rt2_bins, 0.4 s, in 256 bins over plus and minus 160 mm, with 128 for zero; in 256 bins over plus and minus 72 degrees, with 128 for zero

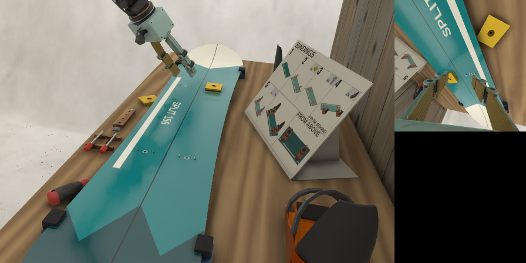R 493 -864 80, 34 -50 -80, 57 78 -25, 78. Base. Camera -760 -1088 483, 88 11 -46, 15 -99 7

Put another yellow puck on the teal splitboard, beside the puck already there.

0 113 150 128 128 140 171 142 128 128 128
